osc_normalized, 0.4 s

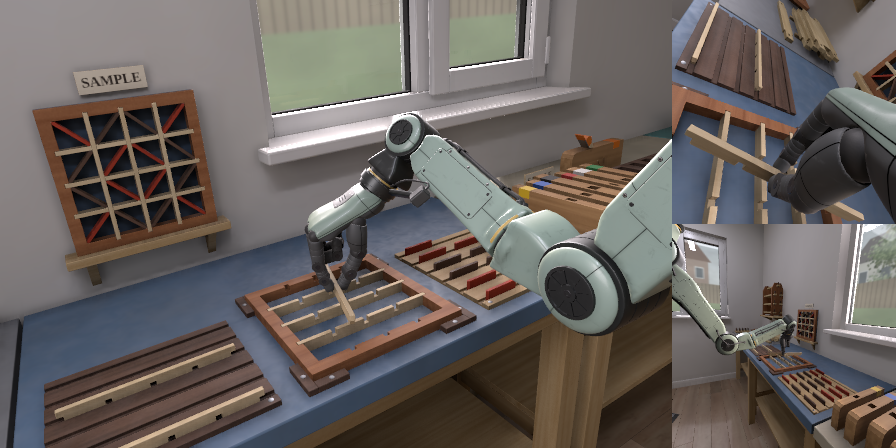R 606 -276 65, 9 2 -100, 89 45 8, 0, tips 19 45 148, 22 67 150, 8 54 76, -14 52 67. Base. Camera 319 378 449, 36 -86 -37, -93 -36 -9

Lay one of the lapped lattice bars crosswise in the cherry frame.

[-0.286, -0.276, -0.058, -0.008, 0.001, 0.377, 1.00, 0.000, 0.000, 0.000, 0.000, 0.000, 0.000, 0.000, 0.000, 0.000, 0.000, 0.000, 0.000, 0.000, 0.000, 0.000]
